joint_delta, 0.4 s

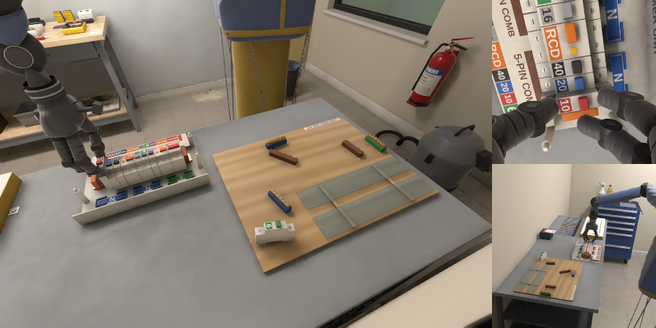R joints 107 59 -123 96 -70 6 120, 759 -521 949, 2 1 -100, 99 11 2, 28, tips 0 -27 176, 15 33 179, -15 14 174. Torso joints 763. Base. Camera 1186 -134 1337, -70 1 -71, 5 100 -3

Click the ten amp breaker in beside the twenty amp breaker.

R483500502497514491499485t500512497i500478494m500502501 B500500500
